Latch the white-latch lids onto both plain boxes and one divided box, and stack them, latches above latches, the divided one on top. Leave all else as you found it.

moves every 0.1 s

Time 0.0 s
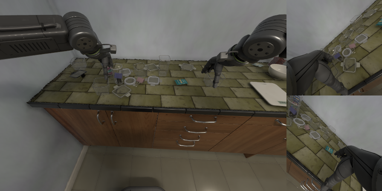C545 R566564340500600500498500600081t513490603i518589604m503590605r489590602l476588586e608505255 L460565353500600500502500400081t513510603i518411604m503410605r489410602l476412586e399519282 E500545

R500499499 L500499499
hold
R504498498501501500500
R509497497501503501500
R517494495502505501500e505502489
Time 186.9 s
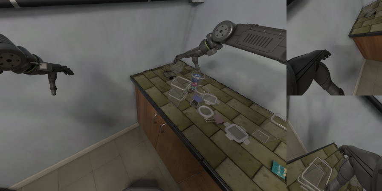C545 R554573372501600500423501564081t512471592i518607592m503607594r490608590l475602574e600529290 L416571337500600499502499400081t512528593i518394593m503393594r489393591l475399575e374542252 E500545

R501473498e499475502 L500473499e500473502
R501472498e498473502 L500472499e501472501
R500474499e498475502 L500474499e500474501
R500475499e498475502 L501475499e500474501
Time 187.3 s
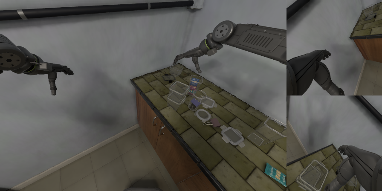C545 R554573372501600500423501564081t512471592i518607592m503607594r490608590l475602574e600528290 L415571337500600500502500400081t512528593i518394593m503393594r489393591l475399575e374541252 E500545

R500474499e498475502 L501474499e500474502
R500475498e499475502 L501474498e500474501
R501478498e499476502 L500477498e500474501
R501484498e499481502 L500484498e500479500
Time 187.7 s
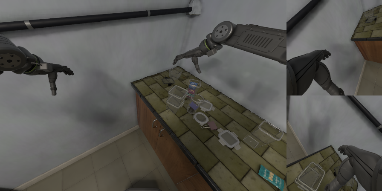C545 R553573372501600500423501564081t512471592i518607592m503607594r490608590l475602574e600530289 L416572337500600500502500400081t512528593i518394593m503393594r489393591l475399575e374542251 E500545

Re499490502
hold
hold
hold
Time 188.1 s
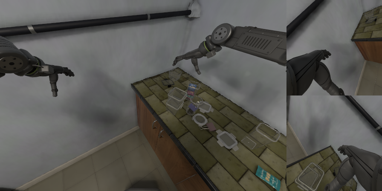C545 R554575372501600500423501564081t512471592i518607592m503607594r490608590l475602574e601530290 L415573337500600500502500400081t512528593i518394593m503393594r489393591l475399575e374542251 E500545

hold
hold
B500500498
B502502490
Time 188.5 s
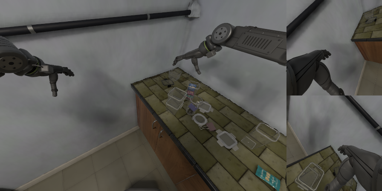C545 R554574372501600500423501564081t512471592i518607592m503607594r490608590l475602574e600530290 L416573337500600500502500400081t512528593i518394593m503393594r489393591l475399575e374542251 E500545

B505506477
B508509462
B511512449
B514514438
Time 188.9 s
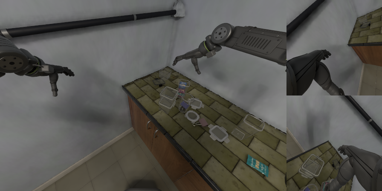C545 R554575372501600500423501564081t512471592i518607592m503607594r490608590l475602574e599530292 L415573337500600500502500400081t512528593i518394593m503393594r489393591l475399575e374542248 E500545

B515515431
B516516427
B516516427
B516516429
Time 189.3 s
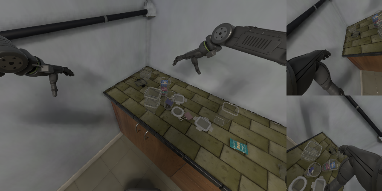C545 R554575372501600500423501564081t512471592i518607592m503607594r490608590l475602574e600530291 L416573337500600499502499400081t512528593i518394593m503393594r489393591l475399575e374542247 E500545

B514514435
B512513443
B510510454
B507507468
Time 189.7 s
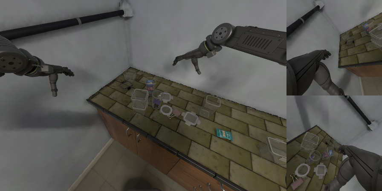C545 R554575371501600500423501564081t512471592i518607592m503607594r490608590l475602574e600530290 L416573336500600499502499400081t513528593i518394593m503393594r489393591l475399575e374542249 E500545

B503504483
hold
hold
hold
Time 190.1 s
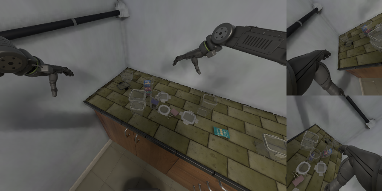C545 R554574372501600500423501564081t512471592i518607592m503607594r490608590l475602574e601530290 L415573336500600500502500400081t512528593i518394593m503393594r489393591l475399575e374542251 E500545

hold
hold
E498500
E481500
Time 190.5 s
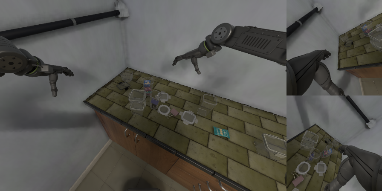C545 R553575372501600500423501564081t512471592i518607592m503607594r490608590l475602574e600530290 L415573336500600499502499400081t512528593i518394593m503393594r489393591l475399575e374542251 E500545

E454500
E430501
E422501
E438501
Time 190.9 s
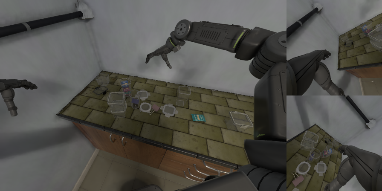C545 R513574381501600500409501540081t512471592i518607592m503607594r490608590l475602574e580530315 L389573309500600500529500404081t512528593i518394593m503393594r489393591l475399575e373542216 E484545

hold
hold
hold
hold
hold
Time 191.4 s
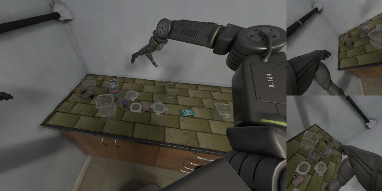C545 R499574382501600500405501532081t512471592i518607592m503607594r490608590l475602574e573530321 L383573299500600500537500407081t512528593i518394593m503393594r489393591l475399575e374542205 E479545

hold
R503500499
R510504497500503500500
R521508494500506500500
R536515491500510500500
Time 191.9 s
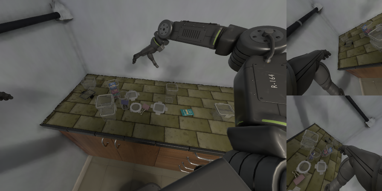C545 R502576381501600500406501535081t512471592i518607592m503607594r490608590l475602574e576530320 L383573299500600500537499407081t512528593i518394593m503393594r489393591l475399575e375542205 E479545

R548520489500513500500
R556524488500516500500
R559525488500517500500e547521475
R560526487500517501500e546527473
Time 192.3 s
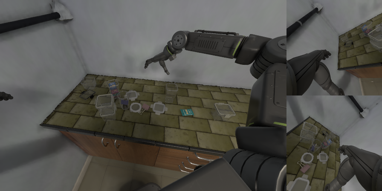C545 R519583378501600500414500551081t512471592i518607592m503607594r490608590l475602574e591534313 L383573299500600500537500407081t512528593i518394593m503393594r489393591l475399575e374542205 E479545

R560526487500517500500e543528470
R560526487500517500500
R559526487499517500500
R559526487500517500500
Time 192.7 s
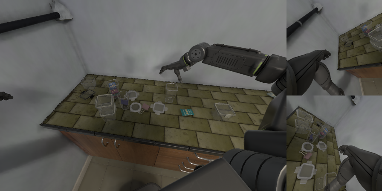C545 R540592374500600500426500567081t512471592i518607592m503607594r490608590l475602574e606544302 L383572299500600500537500407081t512528593i518394593m503393594r489393591l475399575e374542205 E479545

R559526487500517500500
R559526487500517499500
R559526487500517499500
R559526487499517499500
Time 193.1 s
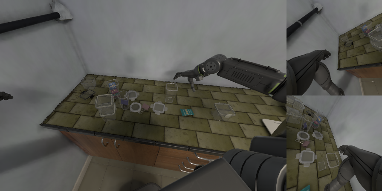C545 R558601371500600500439500579081t512471592i518607592m503607594r490608590l475602574e615554289 L383572300500600500537500407081t512528593i518394593m503393594r489393591l475399575e374542205 E479545

R560526487500517500500
R560526487500517500500
R560526487500517500500
R559526487500517499500
